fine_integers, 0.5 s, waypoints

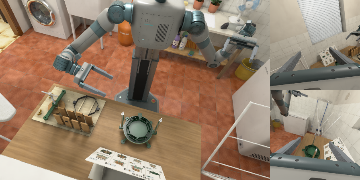R 480 -238 419, 16 92 -35, 99 -12 12, 128. L 322 432 606, 87 -49 -7, -49 -86 -16, 128. Base. Camera 1039 -125 1148, -60 4 -80, -7 99 11
48016,-23772,41892,-15440,-14794,-11903,12800,32167,43205,60560,20222,-7031,19648,12800,0,0,0

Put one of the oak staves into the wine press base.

50409,-40136,28119,-19687,-16460,-7707,12800,32163,43142,60568,20221,-7032,19661,12800,-1,3,2
